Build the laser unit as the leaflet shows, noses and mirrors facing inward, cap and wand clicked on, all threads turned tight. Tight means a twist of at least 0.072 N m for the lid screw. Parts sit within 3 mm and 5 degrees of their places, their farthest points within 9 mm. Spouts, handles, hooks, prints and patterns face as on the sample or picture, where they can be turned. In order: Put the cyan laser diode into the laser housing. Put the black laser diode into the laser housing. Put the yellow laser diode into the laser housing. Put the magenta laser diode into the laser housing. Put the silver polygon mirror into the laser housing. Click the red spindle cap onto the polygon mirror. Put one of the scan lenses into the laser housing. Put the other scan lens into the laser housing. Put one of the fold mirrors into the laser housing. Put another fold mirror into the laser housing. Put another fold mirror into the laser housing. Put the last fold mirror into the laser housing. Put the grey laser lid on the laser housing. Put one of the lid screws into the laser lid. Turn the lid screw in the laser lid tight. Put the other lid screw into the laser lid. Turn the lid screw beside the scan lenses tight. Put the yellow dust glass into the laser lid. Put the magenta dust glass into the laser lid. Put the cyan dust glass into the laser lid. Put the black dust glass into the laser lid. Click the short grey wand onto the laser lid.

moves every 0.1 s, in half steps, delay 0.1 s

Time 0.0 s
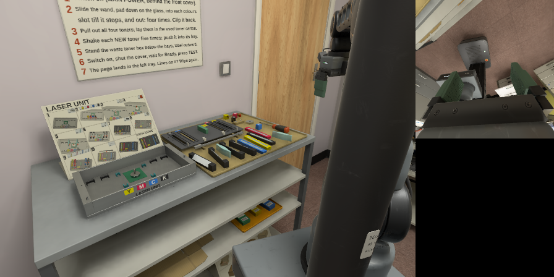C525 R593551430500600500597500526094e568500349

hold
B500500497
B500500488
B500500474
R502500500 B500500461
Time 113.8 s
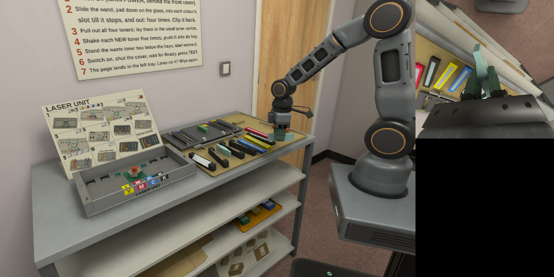C525 R563601456499600500495500400017e615499412

B480499544
B484499534
B489499524
R500500502 B494499514
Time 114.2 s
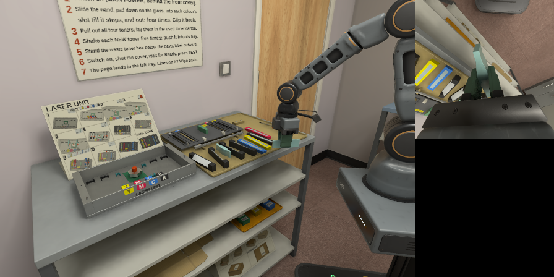C525 R564601443499600500507500400017e621499407

hold
hold
hold
hold
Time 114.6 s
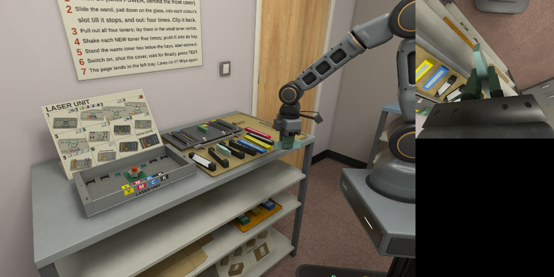C525 R565602442500600500509500400017e621499407

B500500500
B504500504
B512500511
B521500521
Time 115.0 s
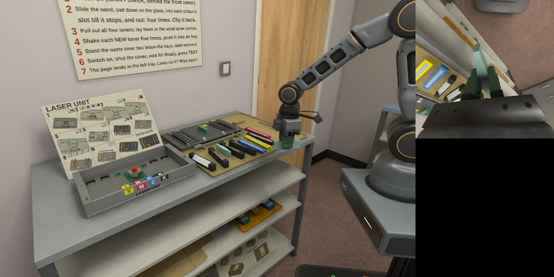C525 R562601442499600500509500400017e619499407

B530501531
B538502540
R498500498 B545502546
B552503550
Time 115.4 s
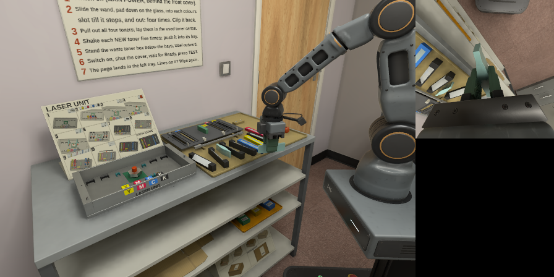C525 R542601434499600500520500402017e602499405

B557504555
B562504559
B566504561
B568505562
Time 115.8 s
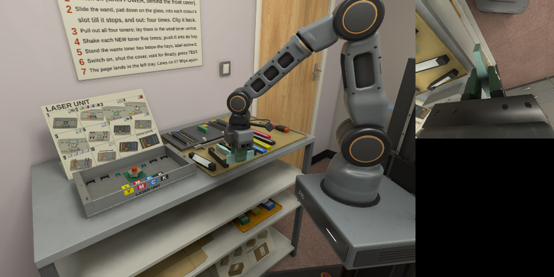C525 R510602416500600500536500407017e575499398

B570505564
B570505563
B567505559
R502498500 B566504558
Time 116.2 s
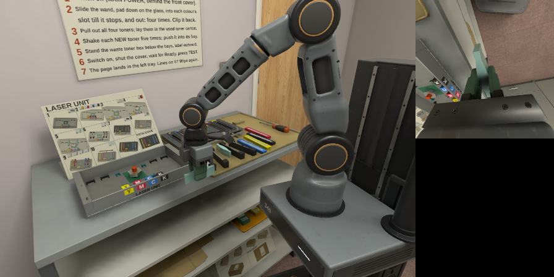C525 R479601389500600500554500416017e546499385

B563504554
B558504551
B552503547
B544503538
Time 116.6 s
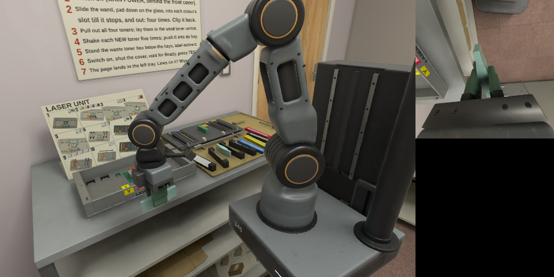C525 R456602362500600500567500426017e523499369

B537502531
B529502524
B521501516
R502500504 B512501510
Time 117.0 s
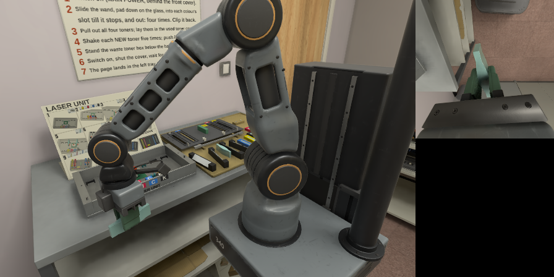C525 R447601347500600500573500432017e512499359

hold
R502498502
R500498500
hold
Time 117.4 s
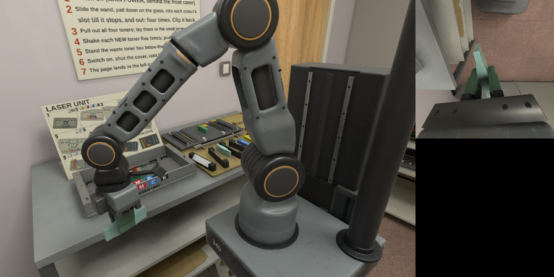C525 R446601347500600500573500432017e512499359

hold
hold
hold
hold
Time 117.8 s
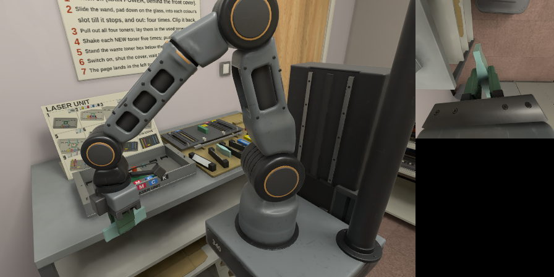C525 R446601347500600500573500432017e512499359

R490502512500494500500 B500500500
R478504528500488500500
R463506553500478500500
R451510573500468500500
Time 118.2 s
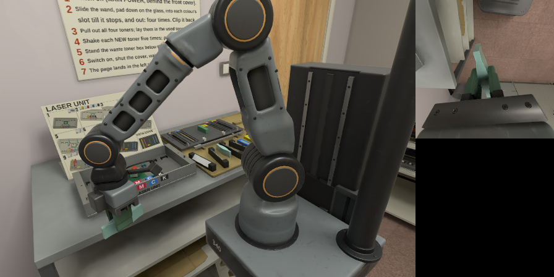C525 R441602353500600499579500439017e508500360

R441512585500462500500
R439512591502458500500
R443512595502456500500
R447514597500454502500
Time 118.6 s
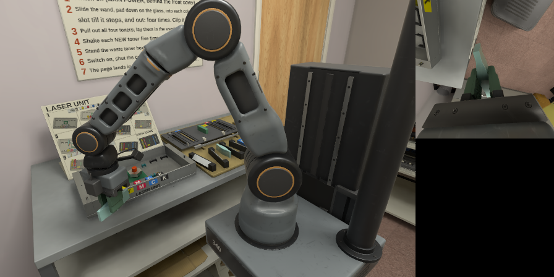C525 R429605372500600499594500466017e496505366

R450516601500454502500
R456514601502452500500
R462514603502450500500
R466516605502448502500
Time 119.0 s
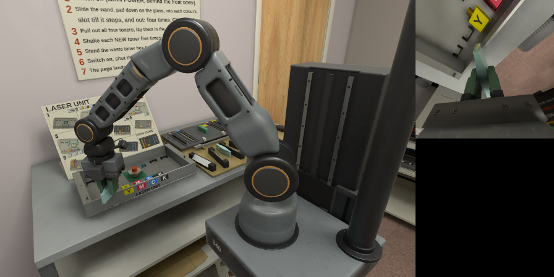C525 R419608394500600499600500501017e487511375

R472518606500446500500
R478518606500444500500
R486520604502446500500
R493524594502450502500
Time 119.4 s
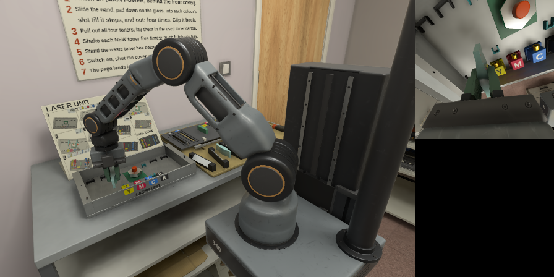C525 R414612417500600499591500541017e480520386

R499528568500462502500
R501528540500476500500
R500520518
R500510504
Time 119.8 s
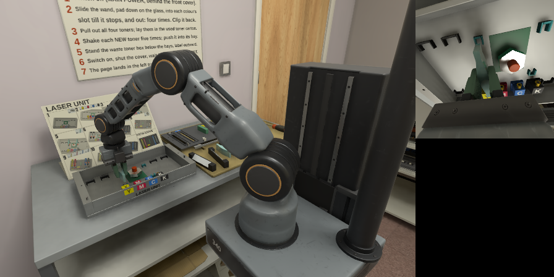C525 R414618427500600499581501558017e477525392

hold
hold
hold
R498504500
R498510500
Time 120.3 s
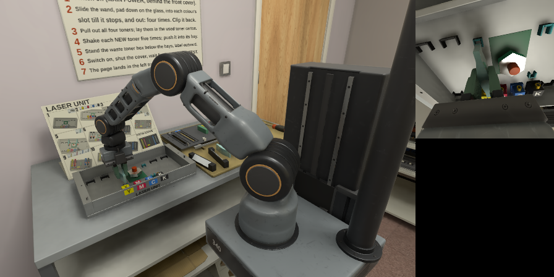C525 R414619427500600500581501558017e477526392

R500516500500498500500
R500518498
R500516500
R500510500
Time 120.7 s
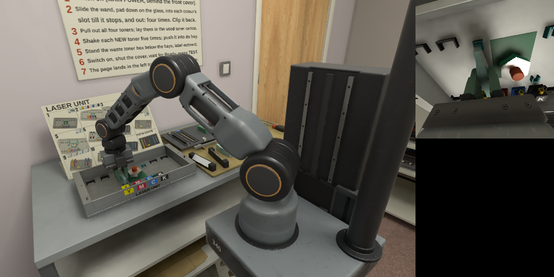C525 R413622427500600500581500559017e476527393

hold
hold
R500500500500500500510
R500500500500500500509
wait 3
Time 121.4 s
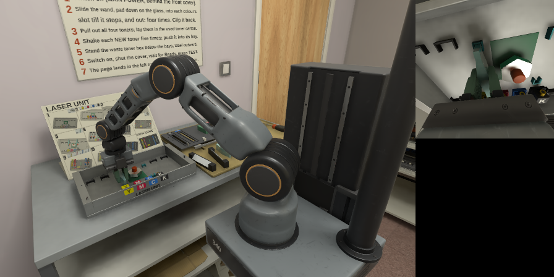C525 R413623427500600500581501559024e476527393

hold
hold
hold
R500484500
R502466500
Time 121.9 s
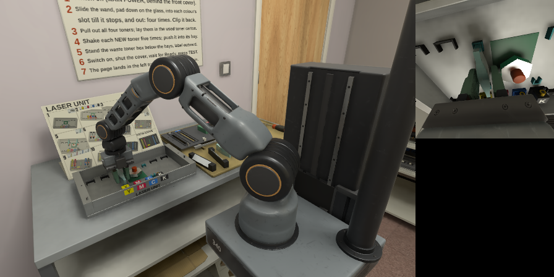C525 R413621428500600500581501559026e476527392

R508442504
R516432512500500500492
R538444529500502500500
R561468547
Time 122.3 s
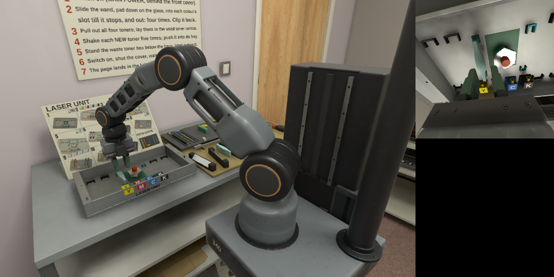C525 R418609431499600500581501558026e482520391

R577486559
R587496565
R591500567500502500493
R591500565
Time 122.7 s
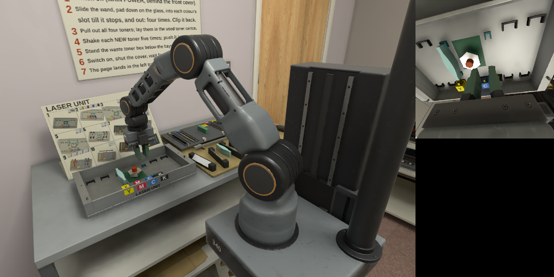C525 R436607444499600499582501558012e492516396

R589498565502502498500
R589500565
R589500567
R589500567500502500500
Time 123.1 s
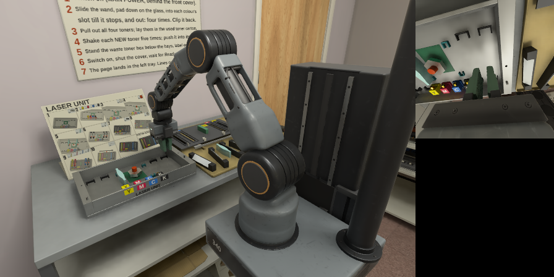C525 R456607459499600500582500557012e500514401

R589500567
R589500567
R589500567
R589500565500502498500
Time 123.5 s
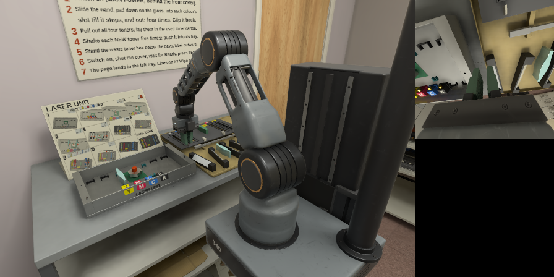C525 R476607474499600500583501556012e508515408

R589500565
R589502567502502500500
R581512559
R569522551500502500500
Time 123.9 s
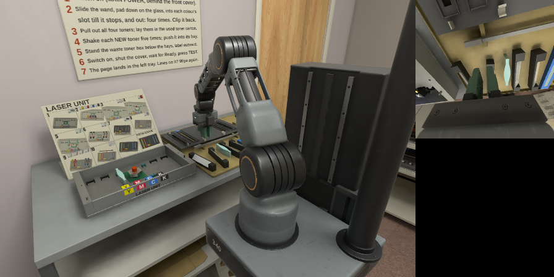C525 R495608488499600500583501555012e515520415

R545536533
R522544518
R508532506
R502516502
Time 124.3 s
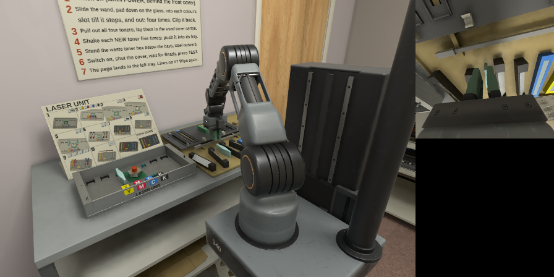C525 R501616493499600500584501555012e517525421

hold
hold
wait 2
R498508498
R498516498
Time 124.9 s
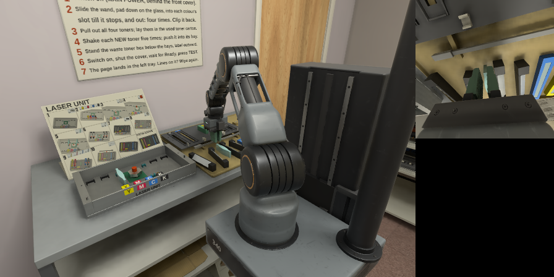C525 R501616493499600500584501555012e517525421

R500528498
R500534500
R500530500
R500518500
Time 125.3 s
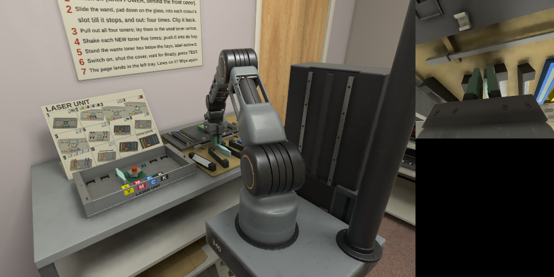C525 R501623493499600500584501555012e517528423

hold
R500502500
R500500500502500500495
hold
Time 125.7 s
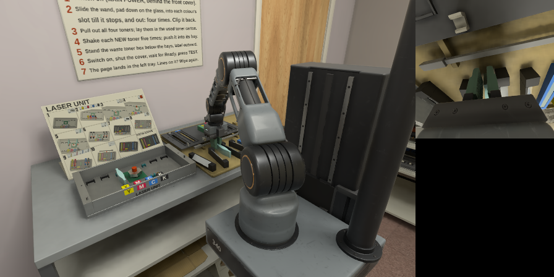C525 R501624493499600500584500555012e517528423

hold
R500500500500500500497
hold
hold
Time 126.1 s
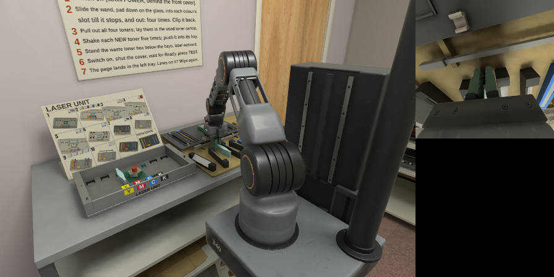C525 R501624493499600501584500554007e517528423

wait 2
R500490500
R500476500
R500448500
R496424498
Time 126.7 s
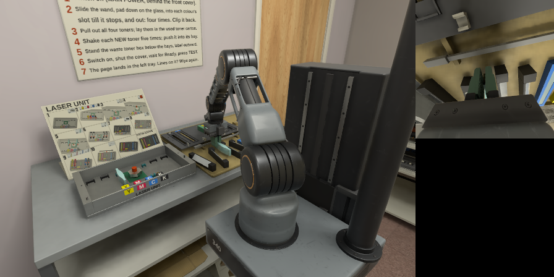C525 R501619493499600501584500555007e517525421

R482422490
R462432481
R436460469498498498500
R413482457
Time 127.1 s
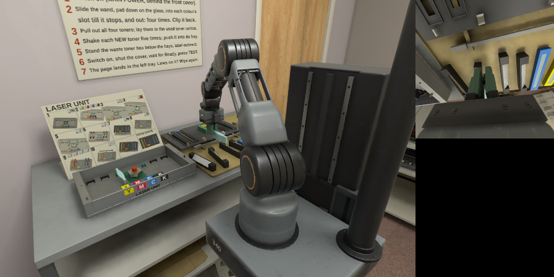C525 R493605488500600501584500555007e515519415

R401496453500498500500
R399498452
R399500452500498502500
R399500452
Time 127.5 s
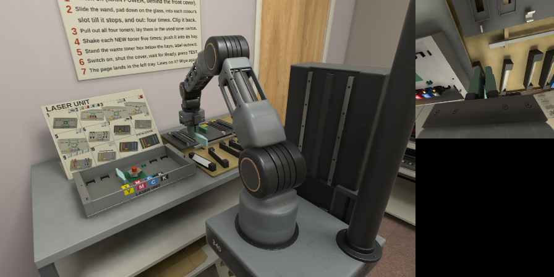C525 R471604478500600501583500556007e506518409

R399500452500498500500
R399500452
R399500452500498500500
R399500452
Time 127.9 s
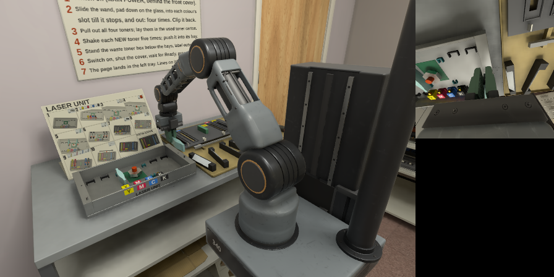C525 R449604467500600501582499557007e496520406

R401500451498498502500
R407506453
R425522463500498500500
R446538473
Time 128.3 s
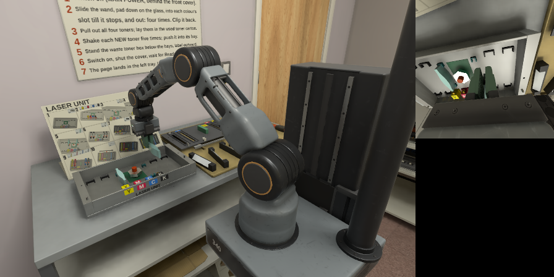C525 R429606457500600501581500558007e486525403

R470552486
R490556496
R500542500
R502522500
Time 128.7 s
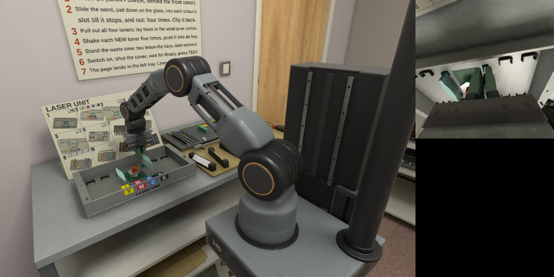C525 R425617455500600501581500558007e482530405

hold
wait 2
R500500500
hold
R500504500
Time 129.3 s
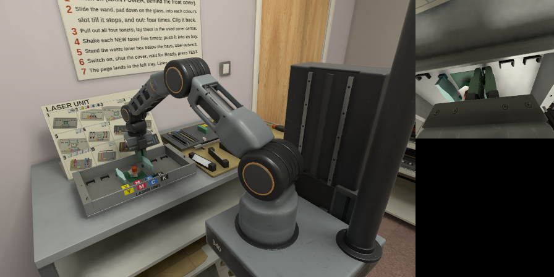C525 R425618455500600501581500558007e482530405

R500510500
R500516500
R500518500
R500514500
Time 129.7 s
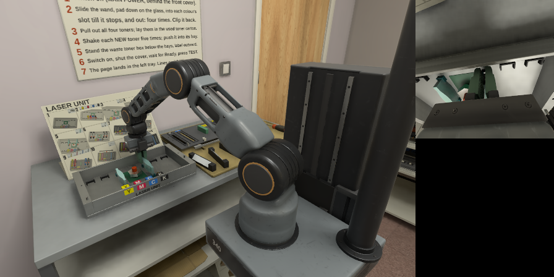C525 R425621455500600501581500558007e481532405

R500510500
hold
hold
R500500500500500500505
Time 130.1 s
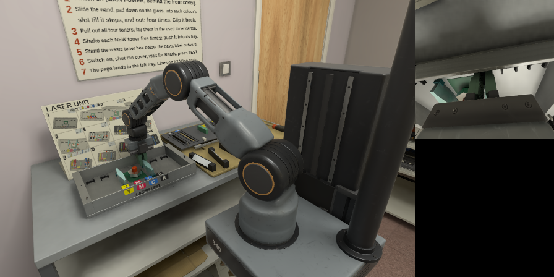C525 R425622455500600501581500558007e481532406

hold
hold
hold
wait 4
R500486500
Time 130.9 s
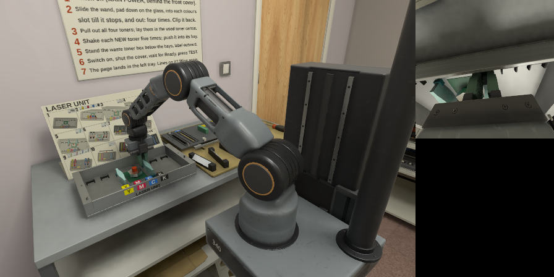C525 R425622455500600501581500558012e481532406

R500468500
R506444500500504500500
R514432504500512500517
R532444508500526500500
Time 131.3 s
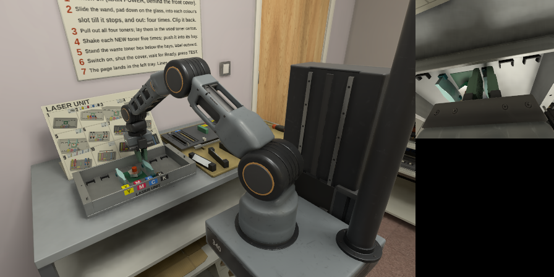C525 R426614456500600501583500556012e484527404

R550466513500540500500
R566484519498552500500
R574494519498560500500
R578500519500564500500
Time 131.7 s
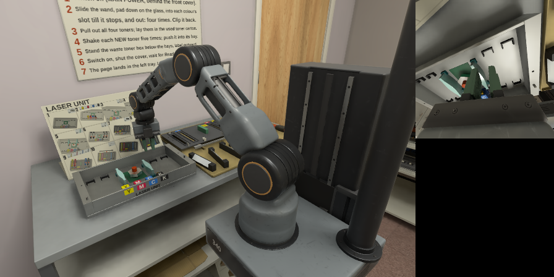C525 R438607459499600500596501527027e492521403

R578500521500564500500
R578500521500562500500
R578500521500562500500
R576500521500562500500
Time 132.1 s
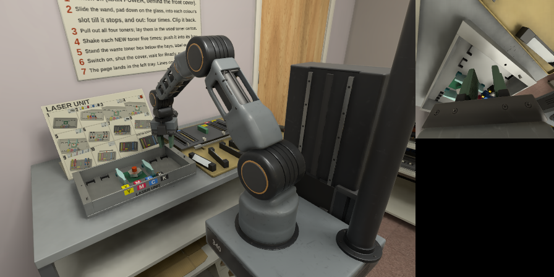C525 R455607463499600500598501479029e500516404

R574500521500562500500
R576500519500562498500
R578498519500564498500
R576500519500562500500
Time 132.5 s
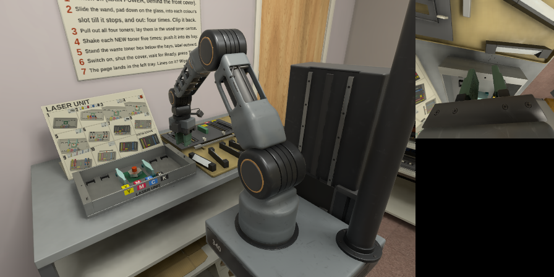C525 R472607468499600501577501436029e508513404

R576500521500562500500
R578500521500562500500
R576500521500562500500
R576500521500562500500
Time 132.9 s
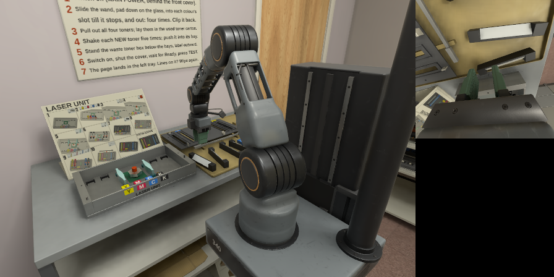C525 R489607472499600501539501408029e515512405

R578500521500564498500
R576500521500562498500
R576500521500562500500
R576500519500562500500
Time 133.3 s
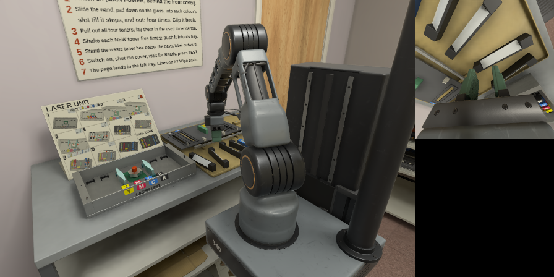C525 R506607477500600500493500400029e521512407

R578500519500564500500
R576500521500562500500
R574502521500560498500
R566512517500554498500
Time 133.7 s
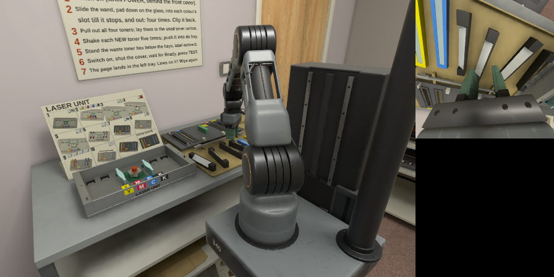C525 R523607482499600500447500415029e528513410

R556524515500546500500
R536536509500530500500
R518542504500514500500
R506532502500506498500
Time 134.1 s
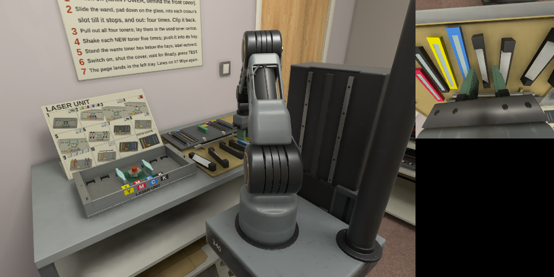C525 R533613484499600500425500434029e532517414

R502514500
hold
hold
hold
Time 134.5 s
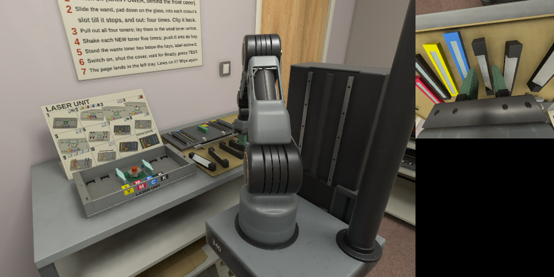C525 R534616484500600500424500435029e532518415

R498510500
R498520500
R500534500
R500544500
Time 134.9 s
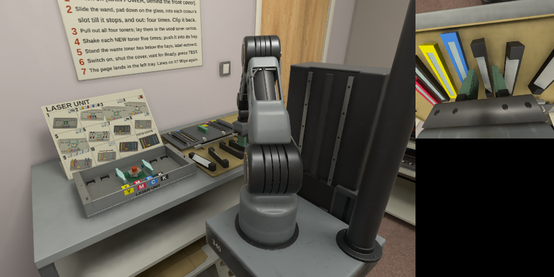C525 R533620485500600500424500435029e531520417

R500540500
R500526500
hold
hold
